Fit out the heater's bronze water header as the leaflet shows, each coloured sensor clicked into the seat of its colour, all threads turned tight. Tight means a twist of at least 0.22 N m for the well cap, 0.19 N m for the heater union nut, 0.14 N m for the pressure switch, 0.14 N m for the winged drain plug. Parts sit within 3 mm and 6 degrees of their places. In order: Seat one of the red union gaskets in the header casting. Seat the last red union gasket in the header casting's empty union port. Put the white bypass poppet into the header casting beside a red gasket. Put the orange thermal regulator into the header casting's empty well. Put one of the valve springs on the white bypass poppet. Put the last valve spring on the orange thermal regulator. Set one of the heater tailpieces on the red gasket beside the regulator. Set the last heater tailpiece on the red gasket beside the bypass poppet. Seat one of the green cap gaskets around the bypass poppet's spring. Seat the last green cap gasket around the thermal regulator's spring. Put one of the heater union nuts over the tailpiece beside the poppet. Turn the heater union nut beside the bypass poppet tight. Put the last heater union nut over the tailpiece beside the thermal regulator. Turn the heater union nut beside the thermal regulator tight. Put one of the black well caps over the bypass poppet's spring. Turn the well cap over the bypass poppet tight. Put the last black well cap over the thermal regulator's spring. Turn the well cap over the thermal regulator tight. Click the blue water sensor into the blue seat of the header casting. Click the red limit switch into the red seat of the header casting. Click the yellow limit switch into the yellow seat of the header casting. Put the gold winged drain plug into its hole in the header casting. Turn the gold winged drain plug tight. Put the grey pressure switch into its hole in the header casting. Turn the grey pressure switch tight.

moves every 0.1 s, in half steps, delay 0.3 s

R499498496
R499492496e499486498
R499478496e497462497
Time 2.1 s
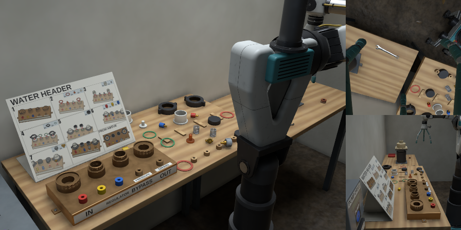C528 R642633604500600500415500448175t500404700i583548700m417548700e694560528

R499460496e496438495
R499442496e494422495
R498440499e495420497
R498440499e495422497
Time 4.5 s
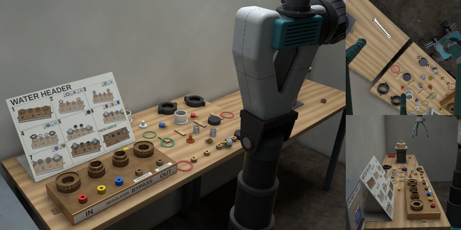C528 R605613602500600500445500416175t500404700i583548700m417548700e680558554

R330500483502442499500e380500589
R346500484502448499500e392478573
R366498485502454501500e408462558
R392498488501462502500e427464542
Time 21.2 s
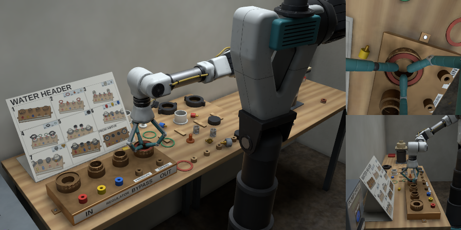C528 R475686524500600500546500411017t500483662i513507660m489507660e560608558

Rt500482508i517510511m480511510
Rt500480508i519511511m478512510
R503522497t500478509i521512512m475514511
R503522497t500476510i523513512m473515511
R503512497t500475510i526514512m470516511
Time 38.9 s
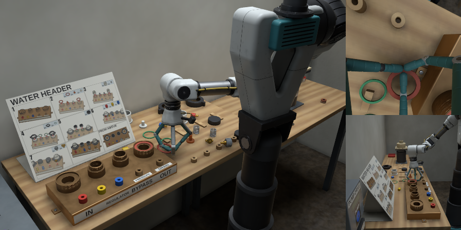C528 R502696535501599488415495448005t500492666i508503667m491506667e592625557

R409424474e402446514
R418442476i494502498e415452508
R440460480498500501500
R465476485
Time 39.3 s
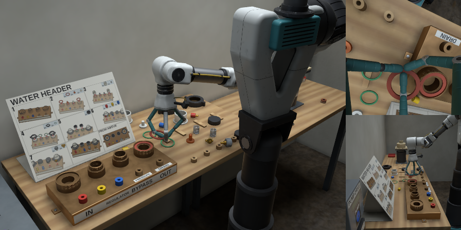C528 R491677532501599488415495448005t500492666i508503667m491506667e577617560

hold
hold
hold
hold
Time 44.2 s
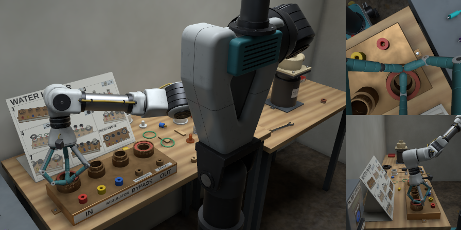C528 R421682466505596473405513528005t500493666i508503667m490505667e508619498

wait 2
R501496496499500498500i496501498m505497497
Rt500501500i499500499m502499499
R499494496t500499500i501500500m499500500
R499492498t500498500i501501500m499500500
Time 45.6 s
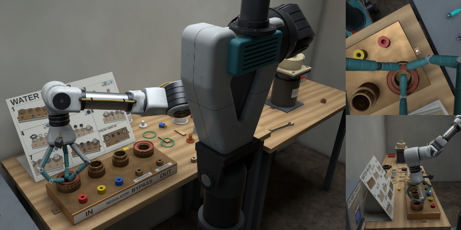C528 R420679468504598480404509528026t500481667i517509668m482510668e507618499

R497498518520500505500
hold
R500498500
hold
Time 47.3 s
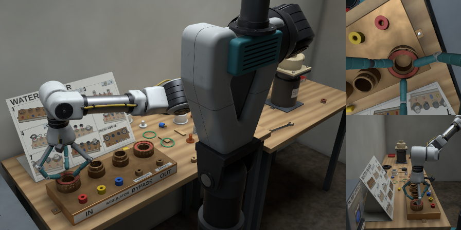C528 R419680475500600500404500528042t500472667i524514667m476514668e507617499

R502528499
hold
R502524499
Rt500503500i496497500m504498500
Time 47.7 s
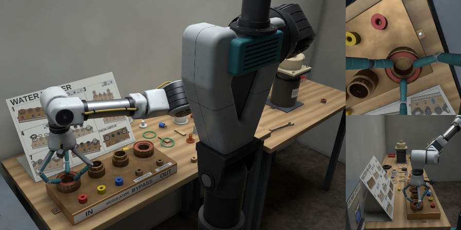C528 R418684475500600500404500528042t500472667i524514666m477514666e507617499

Rt500507498i492495498m508495498
Rt500510496i488493496m512493496
R501506498t500506499i494497499m506496499
R504478499t500493504i507506506m491505506
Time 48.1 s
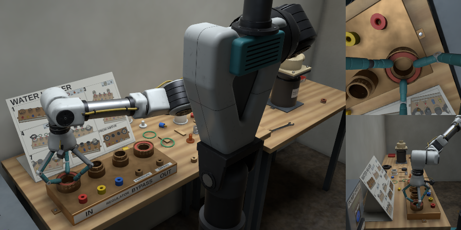C528 R419684475500600500404500528038t500474665i521512665m479513665e506617499

R504446499i513508508m486509508
R501428498i515509507m485509507
R501444498t500498501i504502502m496502502
Ri499499499m502499499
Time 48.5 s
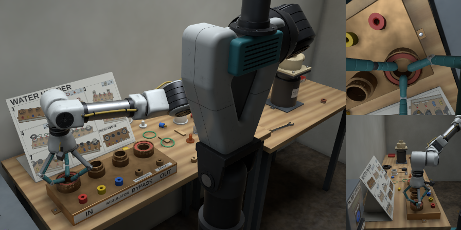C528 R419685475500600500404500528023t500480664i514509663m485508663e507617499

Ri497498498
Rm502499499
hold
R504494499
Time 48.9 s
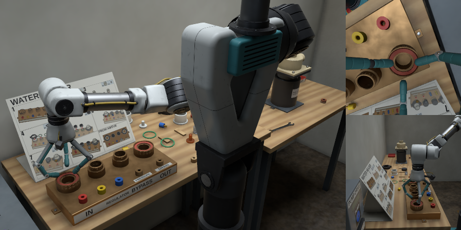C528 R419676475500600500404500528046t500472668i526515669m474515669e506616501

R512482505502500501500
R523466514504502501500
R536444525507502502500e520480555
R549424534507502502500e523456585
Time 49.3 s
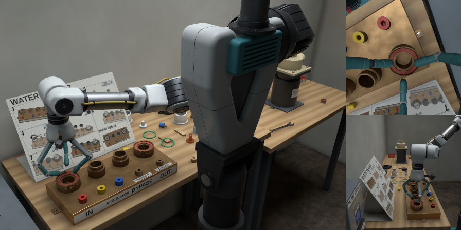C528 R419675476500600500404500528043t500472668i525514667m475514668e506616501

R562406542509502502500e527428613
R572396548511502501500e527404623
R577392549511504501500e529386623
R574394547511504501500e529372614
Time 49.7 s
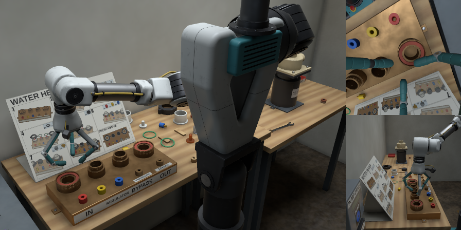C528 R426665481498600504404497529043t500472668i525514667m475514668e510610513

R569402543508502500500e529370600
R559412537508502500500e528376581
R548428530506502498500e524390562
R538444522506502498500e522410546
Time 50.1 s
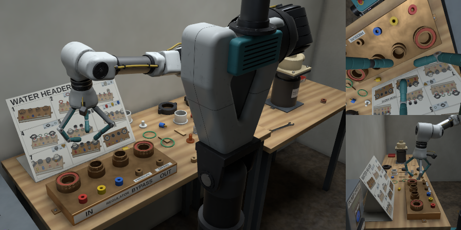C528 R437648490497599510405494530043t500472668i525514667m475514668e515592532

R522464512e514444527
Re508474512
hold
hold
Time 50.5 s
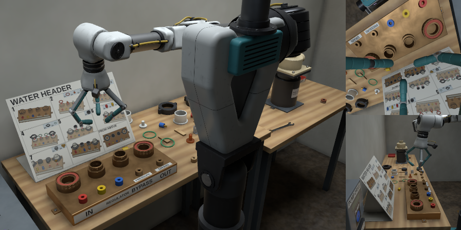C528 R444638495497599514405492531043t500472668i525514667m475514668e518576540

R499498496500500500500
hold
hold
hold
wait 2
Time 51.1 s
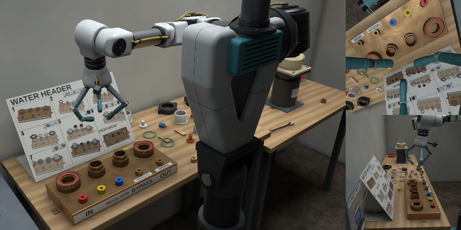C528 R445637495497599514405493531043t500472668i525514667m475514668e519575540

Rt500499501i500500501m500500501
Rt500488513i509505513m491505513
Rt500465527i529516528m471516527
R501498496t500451528i543525529m457525528
Rt500454516i545526516m455526516
Rt500474505i527516504
Rt500484500i512507500m487507500
Ri503502500m497502500
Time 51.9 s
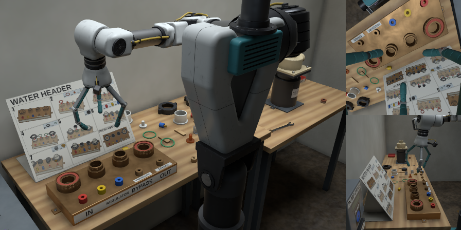C528 R445637495497599514405493531134t500426698i564537699m437537698e519575540

hold
R502500501500502500500t500505500i497498500m504498500e506496505
R509506518498508501500t500511500i492495500m509495500e519484515
R520516540499516502500t500511500i490495500m510494500e540474530
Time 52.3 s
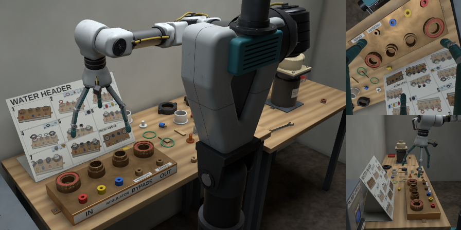C528 R445637494497599514405493531175t500403700i583548700m416548700e519575540

R533526570497528503500t500511500i491495500m509495500e568486541
R546536593495536504500t500511500i491495500m509495500e590504545
R556542615493544504500t500511500i491495500m509495500e611522545
R562548626491550505500t500511499i491495499m509495499e622528542
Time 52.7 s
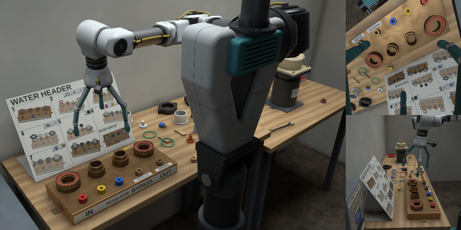C528 R447639498497599513407492536157t500415700i574543700m427542700e524572544

R566550633493552504500t500511500i491495500m509495500e623524535
R567552637492554502500t500511500i490494500m510494500e619520528
R567554637492554502500t500512500i490494500m511494500e612522520
R567552637492554502500t500511500i490494500m510494500e605528511
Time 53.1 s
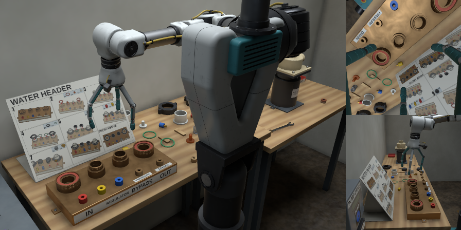C528 R454645514497599510417492555132t500429700i563537700m437537700e537575550

R567552637494554502500t500512500i490494500m510494500
R565552637494554502500t500512500i490494500m510494500
R561554638494554500500t500512500i490494500m510494500
R555556640494552500500t500512500i490494500m510494500
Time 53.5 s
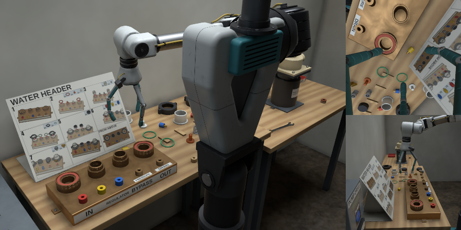C528 R466655539498600505440495580099t500446700i549529700m451528700e559580553

R543556642496548499500t500512500i490494500m510494500
R524560641498538499500t500512500i490494500m510494500
R496560630498524501500t500512500i489494500m511494500e459510495
R469558615500512500500t500512500i489494500m511494500
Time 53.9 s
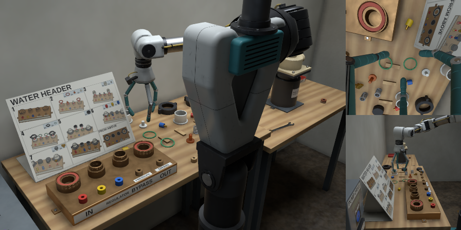C528 R476664562499600501466499594068t500462700i537521700m464521700e568583553

R453552595t500506500i489494500m511494500
R450548573t500505500i491495500m504497500
R461544547t500504500i495497500m505497500
R474538526t500507498i493496498m507496498
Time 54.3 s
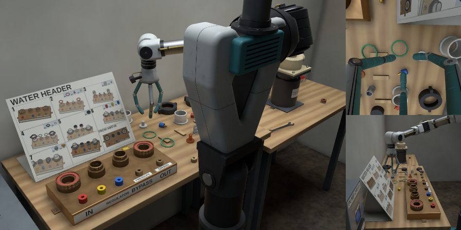C528 R477673581500600499480501598041t500476700i525514700m476514700e562584552

R489524512t500501500i499499500m501500500
Rm501500500
Rm499501501
R499498496
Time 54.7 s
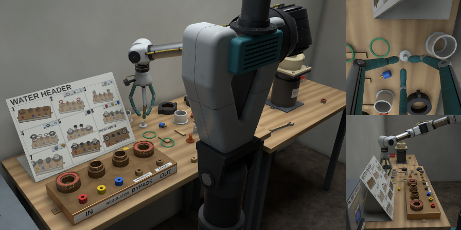C528 R469682592500600499480501598019t500484699i514508699m486508699e548587549

hold
R499498496
R499508496
R501520496
R501530496
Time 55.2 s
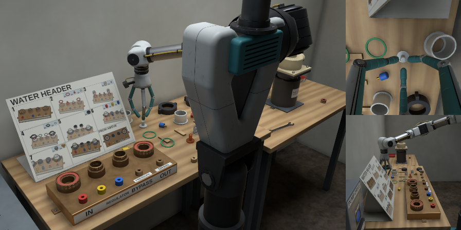C528 R469683592500600500480500598023t500482700i515509700m485509700e548588549

R501532496
R501522498
hold
R501502498
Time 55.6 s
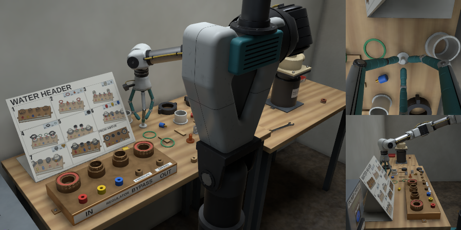C528 R469687592500600500480500598023t500482700i515509700m485509700e547590548

hold
hold
Rt500501500i499499500m501499500
Rt500505500i495497500m504497500
Rm504497500
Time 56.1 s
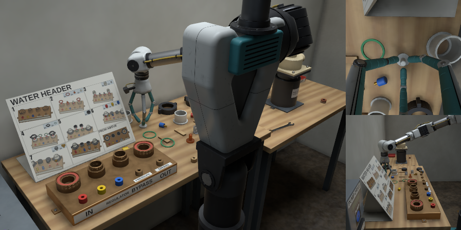C528 R469689592500600500480500598022t500482700i515509700m485509700e546591547

Rt500505500i495498500m504497500
Rt500505500i495498500m504498500
Rt500505500i495497500m505498500
Rt500503499i497497499m504498499
Rt500506497i492494496m509495496
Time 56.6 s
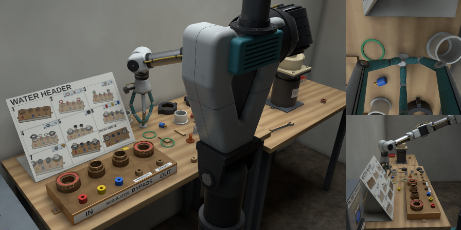C528 R469689592500600500480500598011t500488700i510506700m489506700e546591547

Rt500510495i486492493m514492493
R501482496t500511495m514492493
R501460496t500511496m513492494
R499422498501494502500t500510497
